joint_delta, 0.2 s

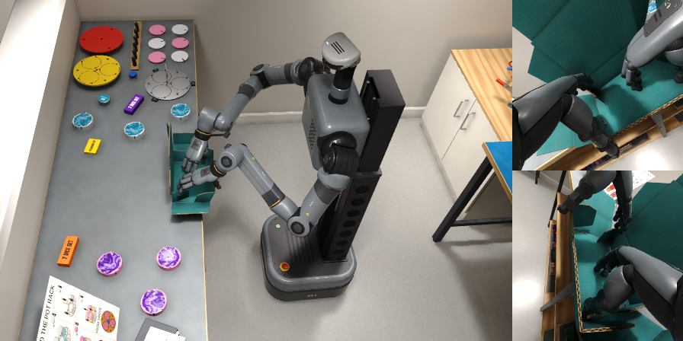R joints 34 45 -49 112 51 -58 7, 540 -50 869, 1 0 -100, 59 81 1, 57, tips 17 10 123, 27 83 125, 6 84 124, -16 83 121. L joints 16 16 -34 118 -1 -92 40, 529 84 914, 2 0 -100, -100 2 -2, 96, tips 19 17 121, 32 -129 107, 6 -128 109, -20 -129 105. Torso joints 658. Base. Camera 523 1170 2408, -11 -61 -79, -99 11 5

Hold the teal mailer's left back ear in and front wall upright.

R496496495488501507494501t502499500i500498499m500500500r500500500 L511492511471533482492500t500500501i500500500m500514508r500500500 T499 B500500500
